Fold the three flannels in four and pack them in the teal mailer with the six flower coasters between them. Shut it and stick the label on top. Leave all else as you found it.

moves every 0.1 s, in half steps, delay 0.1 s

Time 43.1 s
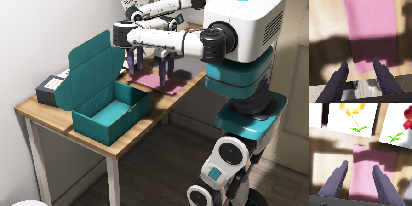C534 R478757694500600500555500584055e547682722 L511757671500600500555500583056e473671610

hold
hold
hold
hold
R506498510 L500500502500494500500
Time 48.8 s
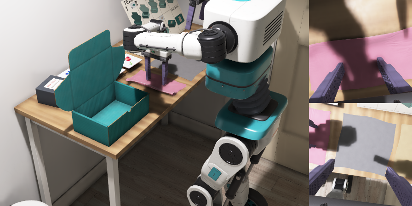C534 R544715726485598510555500583115e617664757 L501770691500600500416500555075e481681622

L500508500
L500508500
L500508500
L500508500502502500489
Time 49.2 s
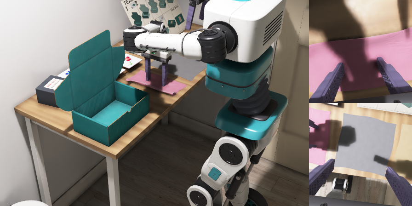C534 R544715726485598510555500583115e617664757 L501771691500600500416500555075e481682622

hold
L500508500500500500500
L498506500
L499506498500500502497
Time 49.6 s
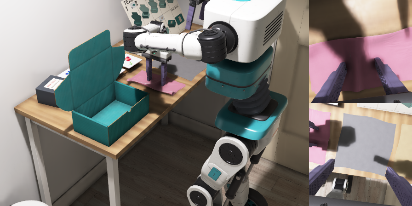C534 R545715726485598510555500583115e617664757 L501771691500600500417500555064e481682622

hold
L498508500500500500490
R500500500
L498508500500500500497
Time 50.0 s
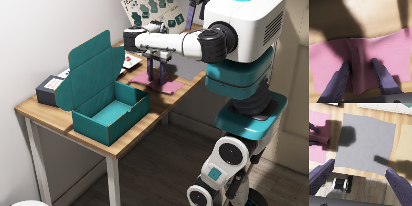C534 R545715726485598510555500583115e617664757 L501771691500600500417500555052e481682622

hold
L499506498500500502490
hold
L499508498500500500497
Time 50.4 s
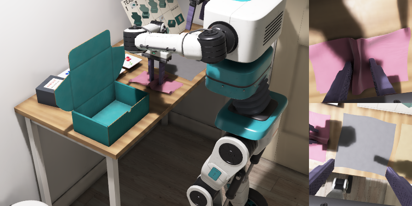C534 R545715726485598510555500583115e617664757 L501771691500600500417500555040e481682622

hold
L498508500500500500490
hold
L499506498
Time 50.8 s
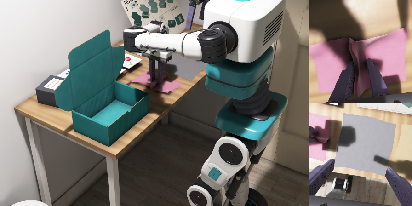C534 R545715726485598510555500583115e617664757 L501771691500600500417500555028e481682622

hold
L499508498500500500490
L499508498500500500490
L500508498500500500495
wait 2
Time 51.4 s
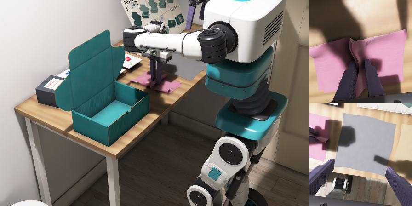C534 R545715726485598510555500583115e617664757 L501771691500600501417499555019e481682622

hold
hold
L501506496498500500500
L501508496498500500492
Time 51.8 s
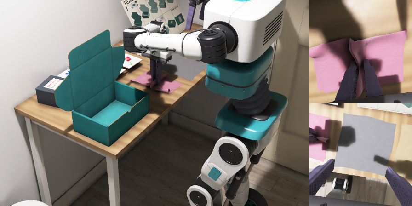C534 R545715726485598510555500583115e617664757 L501771691500600501417499555015e481682622

L500508498498500500493
L500506498500500500495
hold
L500508500
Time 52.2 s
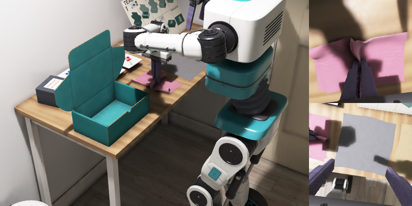C534 R545715726485598510555500583115e617664757 L501771691500600501417499555005e481682622

hold
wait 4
L500498500
L500488500
L498474500
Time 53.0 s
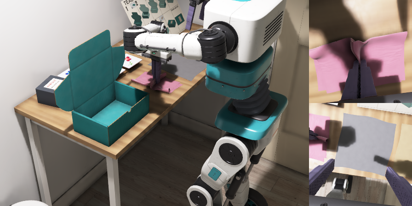C534 R545715726485598510555500583115e617664757 L501771691500600500417500555003e481682622

L500466498
L500466500498498500500
L500468500
L500470500
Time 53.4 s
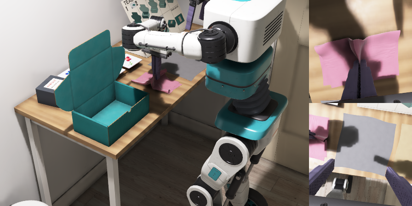C534 R545715726485598510555500583115e617664757 L501764691500600500416500555003e480678621

L500476500
L500488500
hold
hold
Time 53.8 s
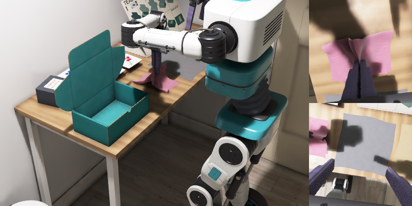C534 R545715726485598510555500583115e617664757 L501760691500600500416500555003e479676621

L500488500
L500476500
L500468500
L500466498
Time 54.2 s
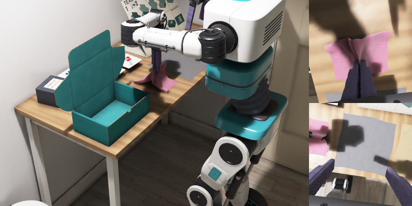C534 R545715726485598510555500583115e617664757 L501756691500600500416500555003e479674621

L500460498
L500456500
L500452500
L500448500
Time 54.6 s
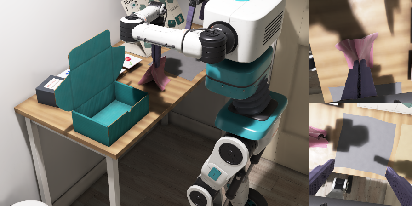C534 R545715726485598510555500583115e617664757 L501747691500600500416500555003e478669620

L500446500
L500446500500502498500
L499456496500512500500
L499468494500524500500
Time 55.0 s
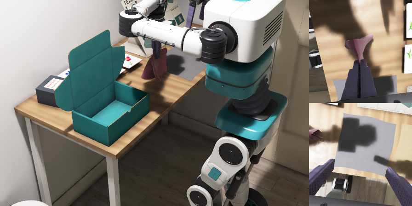C534 R545715726485598510555500583115e617664757 L501735691500600500417500556003e477663619

L498476491500530500500
L498476491500532500500
L498476491500534500500
L498476489500534500500
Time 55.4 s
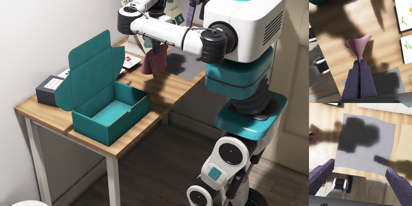C534 R545715726485598510555500583115e617664757 L500730689500600500430500571003e477661618

L498476489500534500500
L496474491500534500500
L496474491498534500500
L498476489498534500500
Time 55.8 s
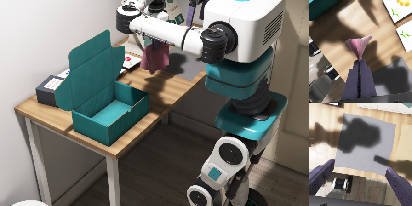C534 R545715726485598510555500583115e617664757 L500724687500600501453499589003e476658615

L496478489500532500500
L493480486500532500500
L490486481500532500500
L489490477500532500500
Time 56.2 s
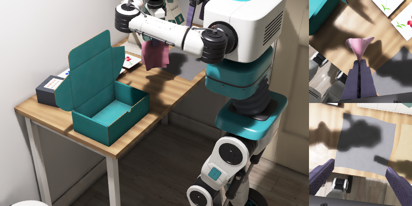C534 R545715726485598510555500583115e617664757 L499720684500600500477500597003e474657612

L489490477500532500500
L489490477498532500500
L488490479498530500500
L490492481500528500500
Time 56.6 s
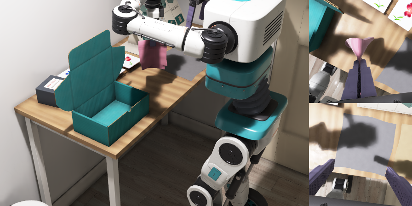C534 R545715726485598510555500583115e617664757 L496717679500600500501500600003e472657607

L490492481500526500500
L490492481500526500500
L490492481500524500500
L493494484500522500500
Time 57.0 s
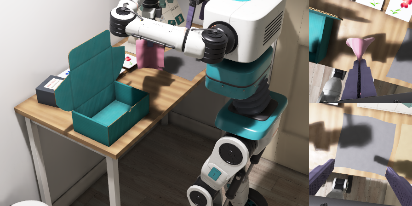C534 R545715726485598510555500583115e617664757 L494716675500600500519500598003e471656604

L493494486500518500500
L493496486500518500500
L494496488500516502500
L496496491500512500500
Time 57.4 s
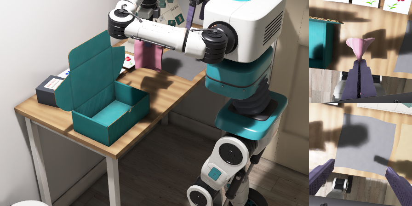C534 R545715726485598510555500583115e617664757 L493714672500600501534499594003e470657600

L497496495500508500500
L499500498
hold
hold
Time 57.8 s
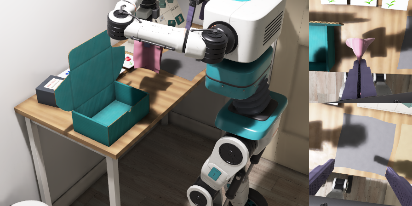C534 R545715726485598510555500583115e617664757 L492714670500600501540499592003e470656599

hold
hold
hold
hold
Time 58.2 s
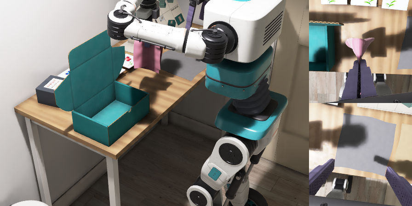C534 R545715726485598510555500583115e617664757 L492714670500600500540500592003e470656599

hold
L495500495
L491500488500502500500
L488500481500504500500
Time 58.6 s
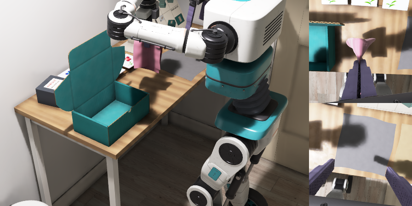C534 R545715726485598510555500583115e617664757 L491714670500600500540500592003e470656599

L486498480500504500500
L485498478498504500500
L483498476498504500500
L481500475500506500500
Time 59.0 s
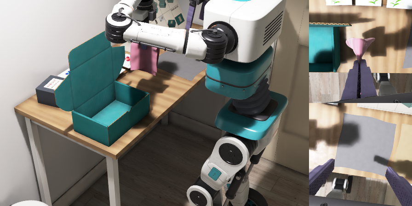C534 R545715726485598510555500583115e617664757 L488714665500600500543500590003e468657594

L482500473500506500500
L480498471500504500500
L478498470500506500500e497494467
L477500468498506500500
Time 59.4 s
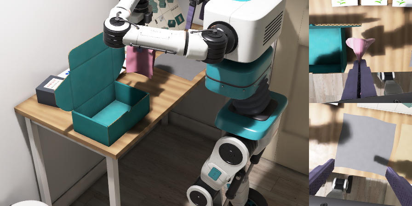C534 R545715726485598510555500583115e617664757 L483714658500600500547500588003e467657585

L477498468498506500500
L475498466500506500500
L476500464500506500500
L474500463500506502500
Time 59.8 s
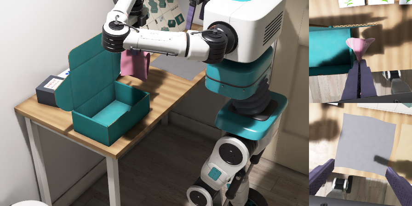C534 R545715726485598510555500583115e617664757 L478713651500600500551500586003e467658577

L474500463498508501500
L474506463498506500500
L473512465
L471518467500502500500
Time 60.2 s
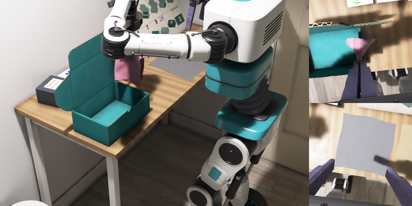C534 R545715726485598510555500583115e617664757 L473714643500600499554500584003e467659571

L472524469
L479532475
L485540484
L491546494
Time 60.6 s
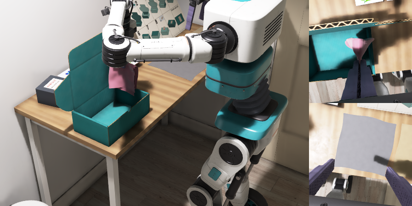C534 R545715726485598510555500583115e617664757 L468720637500600500555500584003e468662564

L499550498
L500550500
L498550500
L498552500
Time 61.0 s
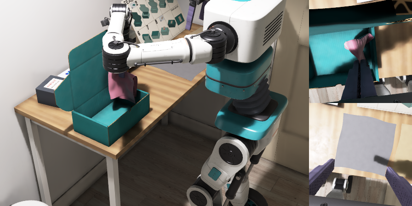C534 R545715726485598510555500583115e617664757 L467733637500600499555501584003e468668562

L498550500e501512496
L492544490
L485540478
L482538471
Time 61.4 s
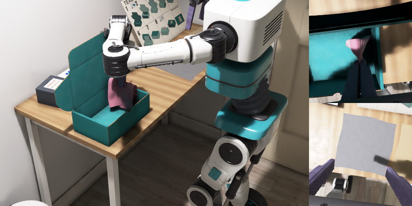C534 R545715726485598510555500583115e617664757 L465743635500600499555501584003e469671560

L482536473
L484534474
L484532474
L484532474
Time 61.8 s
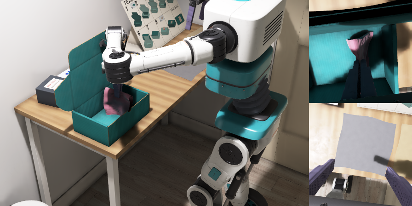C534 R545715726485598510555500583115e617664757 L462749629500600499555500584003e470673556

L481532475
L483532476
L485530476
L485528476
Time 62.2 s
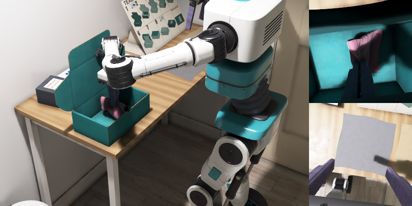C534 R545715726485598510555500583115e617664757 L458757623500600499555500584003e472675551

L485526478
L485524478
L487522478
L487518478
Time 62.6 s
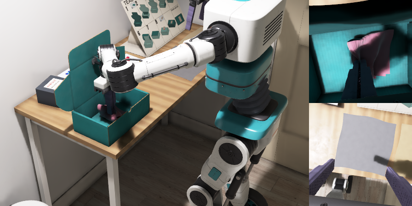C534 R545715726485598510555500583115e617664757 L455763618500600499555500584003e474677548

L486514480
L488514481
L490512481
L490510483
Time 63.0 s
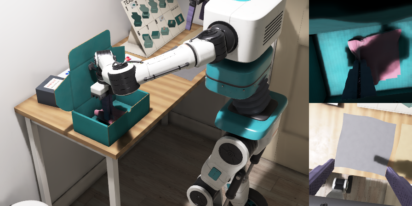C534 R545715726485598510555500583115e617664757 L452766614500600499555500584003e475677546

L491508488
L494506492
L499502498
hold
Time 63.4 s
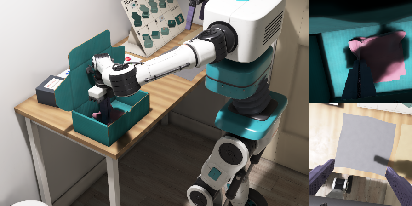C534 R545715726485598510555500583115e617664757 L451767612500600499555500584003e475677545

hold
L500500500500500500519
L497500497
L495498495502500500540
L494494492502500500540
L494488492500500500540
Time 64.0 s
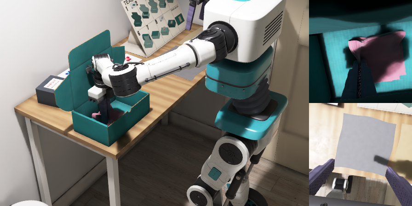C534 R545715726485598510555500583115e617664757 L450767611500600500555500584023e476677544

L495474495500500500526
L497462497500500500509
L500456500
L500452500
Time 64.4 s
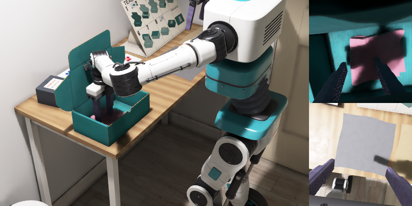C534 R545715726485598510555500583115e617664757 L449762610500600500555500584062e476675542

L500450500
L502450499500500500508
L505452497
L511454496500500500509
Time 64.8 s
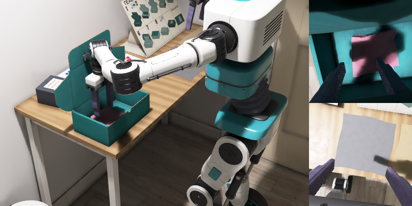C534 R545715726485598510555500583115e617664757 L449751610500600500555500584070e477672541

L515458495
L518462494500500500507
L518466494
L518468494498500500504e504486491
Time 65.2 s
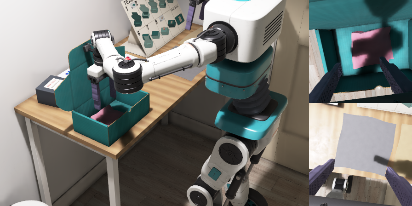C534 R545715726485598510555500583115e617664757 L453740609499600501555500584086e479669537

L515474495e504488491
L511480496e501488494
L507490497500500498500e503494497
hold
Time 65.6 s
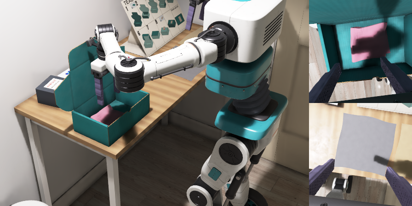C534 R545715726485598510555500583115e617664757 L456735608499600500555500584090e480667536

hold
hold
R512504511498506500500 L507496487500498500497
R524506522497514497500 L517494471500496500494
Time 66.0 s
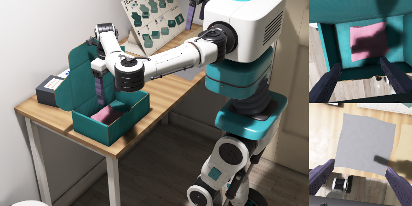C534 R545715726485598510555500583115e619664757 L456735608500600500555500584090e480667535

R536508529495518497500 L524492458500494500500
R543510535493522496500 L528490451500494500489
R548512540493526494500 L533488444498494500500
R551514545493528494503 L537488439498492500500
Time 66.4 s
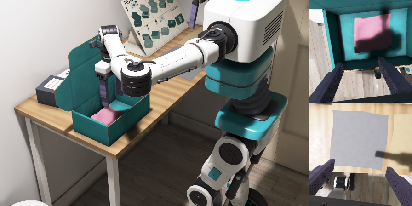C534 R553717733489599507567502574115e630665755 L461733598499600500551500586079e488667526

R555514548493530494500 L538492433500490498500
R559514546493532494500 L541494429500490498500
R567514540495534495500 L541496429498488500500
R572514535495534495500 L541500429498488500500
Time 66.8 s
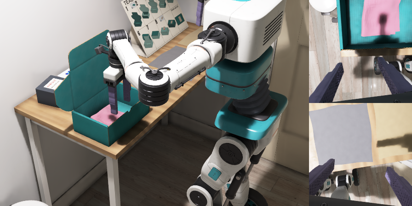C534 R563720742494600504581503559116e641666752 L469731585500600501545500589079e499666516

R573514531497532495500 L539500431500488500500
R569514528497530495500 L538500435500488498500e580502463
R562512525497526495500 L534500442499490498500e572506472
R556510523497524495500 L531502448498492500500e569504479
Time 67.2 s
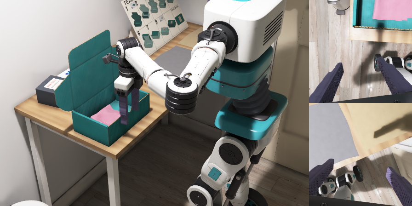C534 R581723750498600501594501534118e658665742 L479731569500600501536499593079e522667505

R547508519499520498500 L524500456498492500500
R538506515499516498500 L520500466500494500500
R521504509499510498500 L511500480
hold
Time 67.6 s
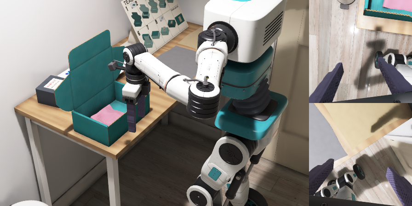C534 R590725754500600499598500521118e663664737 L484731560499600500531500595079e533667503

hold
hold
hold
B500500506
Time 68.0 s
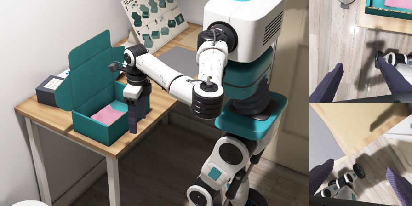C534 R590725754500600499598500520118e663664737 L484731560500600500531500595079e533667503

B500500516
B500500528
R498500500 L500500498 B500500538
B500500548
